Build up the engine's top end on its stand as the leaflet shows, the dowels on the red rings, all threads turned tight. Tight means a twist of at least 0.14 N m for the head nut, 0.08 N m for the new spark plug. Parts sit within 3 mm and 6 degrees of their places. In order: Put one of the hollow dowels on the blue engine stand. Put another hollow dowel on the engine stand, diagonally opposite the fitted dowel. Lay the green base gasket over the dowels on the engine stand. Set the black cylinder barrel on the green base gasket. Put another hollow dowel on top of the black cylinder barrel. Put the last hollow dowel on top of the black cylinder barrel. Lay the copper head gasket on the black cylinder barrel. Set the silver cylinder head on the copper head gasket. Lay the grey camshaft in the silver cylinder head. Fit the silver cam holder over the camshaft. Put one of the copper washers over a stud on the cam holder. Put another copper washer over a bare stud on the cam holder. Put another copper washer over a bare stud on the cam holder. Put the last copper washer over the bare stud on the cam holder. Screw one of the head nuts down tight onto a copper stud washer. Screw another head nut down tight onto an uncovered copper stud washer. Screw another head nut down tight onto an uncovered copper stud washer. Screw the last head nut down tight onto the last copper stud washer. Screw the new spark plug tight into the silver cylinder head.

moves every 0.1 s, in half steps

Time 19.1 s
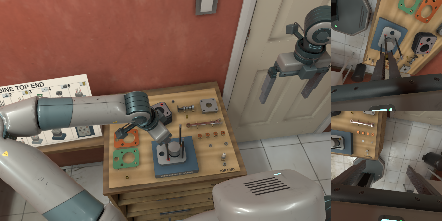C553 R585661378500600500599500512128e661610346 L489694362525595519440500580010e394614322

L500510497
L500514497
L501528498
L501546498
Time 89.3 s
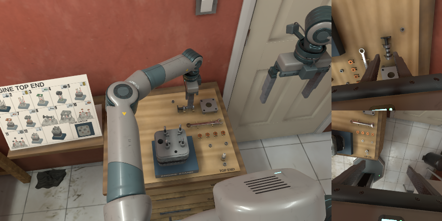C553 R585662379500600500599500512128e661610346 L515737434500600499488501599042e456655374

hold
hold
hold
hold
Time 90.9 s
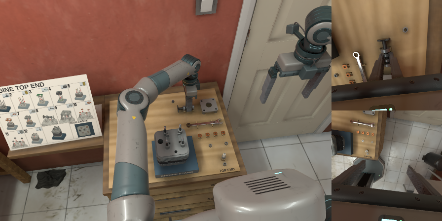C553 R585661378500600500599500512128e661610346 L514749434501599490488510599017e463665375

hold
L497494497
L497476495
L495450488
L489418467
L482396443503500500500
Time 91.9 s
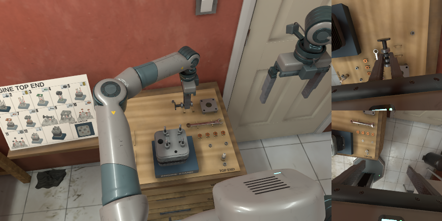C553 R585661378500600500599500512128e661610346 L511726422501600493488507599017e446647371

L473376407503500500500
L473376407
L472376409502500501500
L472376409502500501500
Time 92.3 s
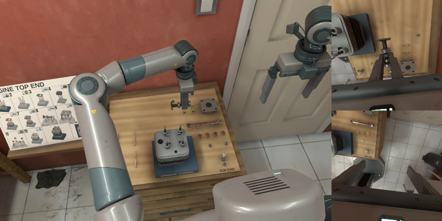C553 R585661379500600500599500512128e661610346 L507707408501600495488505599017e435634364

L470380405502500501500
L470384402504500501500
L466396391e445430444
L464412384504500501500e441436440
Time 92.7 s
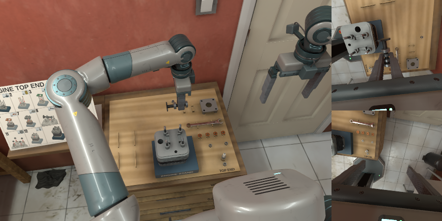C553 R585661379500600500599500512128e661611346 L503692396500600497487503599017e427623357

L462448374504500501500e437454442
L462490374504500501500e437478450
L468544395e446510471
L478586424e461538494
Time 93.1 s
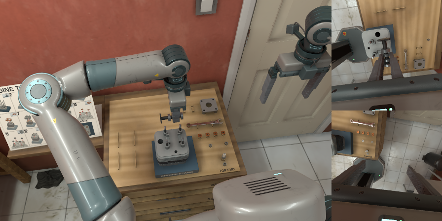C553 R585661378500600500599500512128e661610346 L497686376500600501488499599017e417618348

L486602454e477550509
L494592476
L499560489500500500500
L499532494
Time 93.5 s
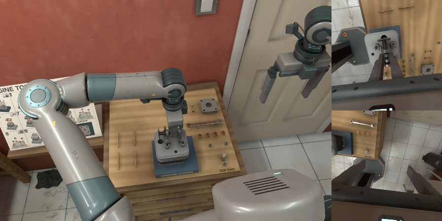C553 R585662379500600500599500512128e661610346 L496700370500600500487500599017e414624349

hold
L498502496
hold
hold
L501504496503500500500
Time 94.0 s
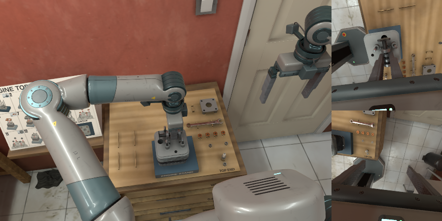C553 R585661379500600500599500512128e661610346 L496702370500600500487500599017e414625350

L504508495506500499500
L504514495
L503514497
L500518497
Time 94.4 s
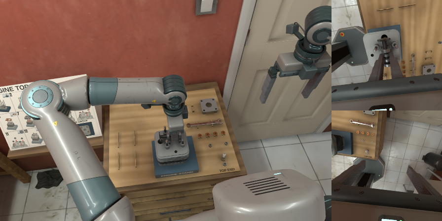C553 R585661378500600500599500512128e661610346 L496704370500600502487498599017e414626350

L498520499
L498520499
L498516499
hold
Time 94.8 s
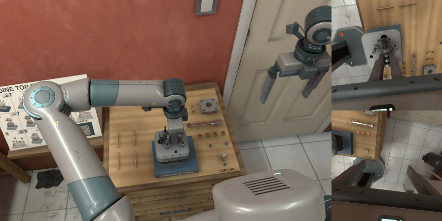C553 R585661379500600500599500512128e661610346 L496707370500600502487498599017e414628351

hold
hold
R489514509500510500470 L500500497500500500515
R479534525500520500500
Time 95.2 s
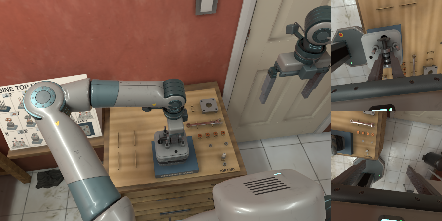C553 R585662379500600500599500511116e661610346 L496708370500600502487498599032e414628351

R462562546500536500500
R449584564500550500500 L498496499
R440600575500558500500e442514563 L498474499
R436608580500564500500e435516568 L496446499
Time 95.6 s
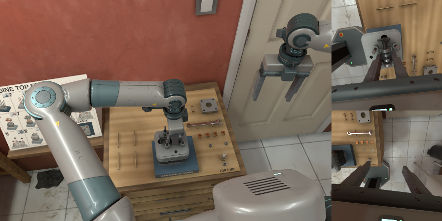C553 R578673387500600499599500489098e655612353 L496707370500600502487498599032e414628351

R435610581503564500500e429518569 L485410503501494498500
R434612583503566500500e425524571 L468388507500488500500
R435612584503566500500e421532572 L434392520500476500500
R434614585503566500500e417538571 L399414530500466500500
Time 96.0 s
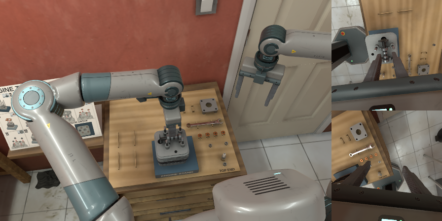C553 R569688398500600499592499460098e644615364 L494695371500600503484497599032e411621346

R433614587503566500500e415542570 L373448540500456500500
R431614586503566500500e410546568 L356474544498450499500
R431612586502566501500e409552565 L351488547497448500500
R434612585503566503500e406558562 L348494548497446500500
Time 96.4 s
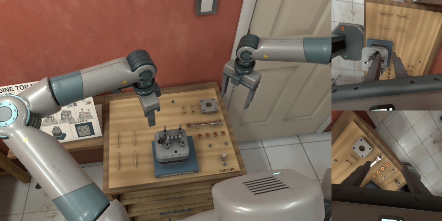C553 R558708413501600499569498428098e631621374 L472687378500600502459499591032e399622334

R435612587503566503500 L350496549499446502500
R437612585504566501500 L350498549500446500500
R437612585503566500500 L351498547500448500500e454524452
R438608581503564500500 L355498546500450500500
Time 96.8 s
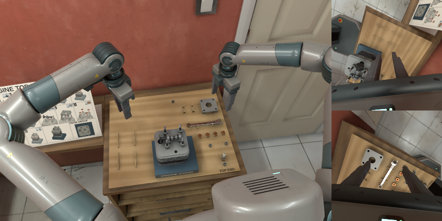C553 R548725426500600499540499408098e616631383 L449686386501600500435500576032e389627325

R445594572503556500500 L373498540499456502500
R457574558503544500500 L401498532500464503500
R474546538503528503500 L436498520500476503500
R489522519503516503500
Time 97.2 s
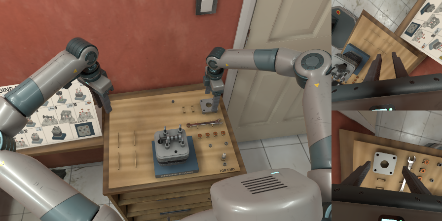C553 R540738436501600499517499401098e603641387 L432687391501600500421501562032e385629320

R498506506
hold
hold
hold
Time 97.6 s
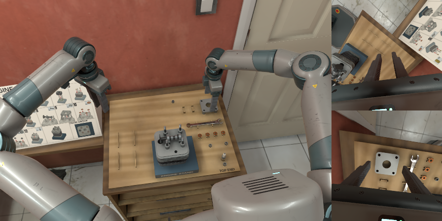C553 R539739437500600500512500401098e603642388 L430686392500600500419500559032e385629320

hold
hold
L506496499
R504496498
L506496499
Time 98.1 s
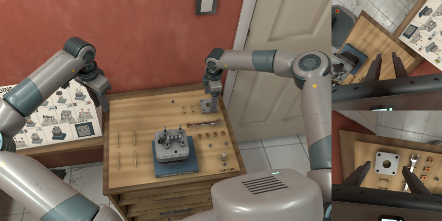C553 R539739437500600500512500401098e603642388 L430686392500600500419500559032e385629320

hold
hold
hold
R501512498
R500528497
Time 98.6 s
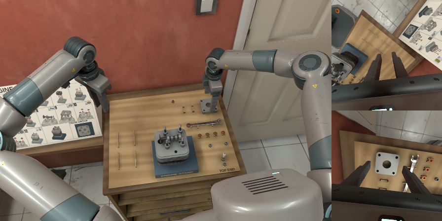C553 R539740437500600500512500401098e603642388 L430686392500600500419500559032e385629320

R500546497
R500556497
R500550497
R500536497e482522506
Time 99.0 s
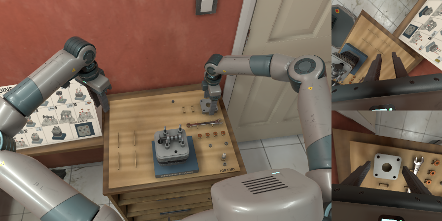C553 R539748437500600500512500401098e602647388 L430686392500600500419500559032e385629320

R501522496e486514504
hold
R503502497
R501498498500500500460
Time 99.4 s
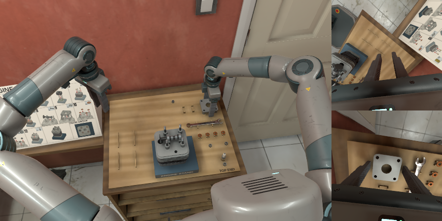C553 R539750437500600500512500401097e601648389 L430686392500600500419500559032e385629320

R503498500500500500460
R501498498500500500460
R501498498500500500490
R501494498500500500490
R503476497500500500490
R501452496
